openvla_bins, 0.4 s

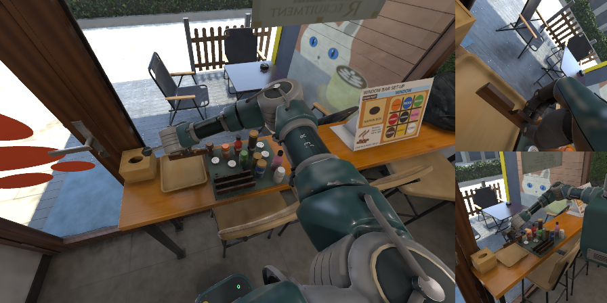R -168 3 732, 19 57 80, -27 -75 60, 3, tips 15 38 124, 23 57 124, 7 57 125, -10 42 56, -22 42 51. Base. Head -25 50. Camera 1611, 0 -64 -77

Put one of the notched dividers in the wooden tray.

96 143 157 129 127 128 0 127 129 128 128 128 128 128 128 128 128 128 128 128 128 128 128 128 128 128 128
